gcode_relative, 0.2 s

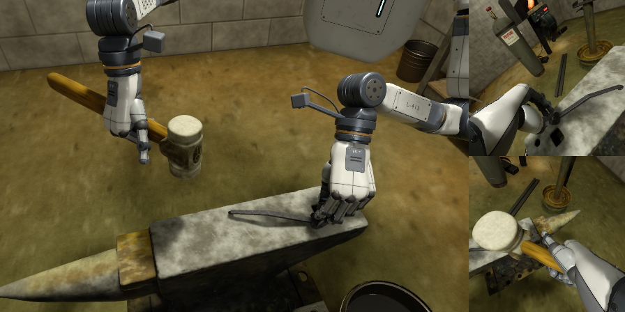R 497 -222 103, -38 37 -85, 90 -8 -43, 0, tips 64 97 78, 21 32 76, 5 29 63, -11 29 57, -27 33 62. L 441 95 40, 11 -9 -99, -89 -46 -5, 0, tips 16 -42 123, 23 -54 124, 6 -54 124, -10 -40 65, -21 -39 59. Camera 850 93 539, -64 -29 -71, -47 88 6

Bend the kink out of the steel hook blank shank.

T2 G91 G1 X-1.0 Y0.8 Z-4.7 A-1.4 B-1.3 C0.0 S4.9
T2 M100 (thumb) -0.9 13.3 4.2
T2 M100 (index) 1.3 -7.9 2.1
T2 M100 (middle) 0.3 -7.2 2.5
T2 M100 (ring) 0.0 -0.3 4.1
T2 M100 (little) -0.4 0.0 3.3
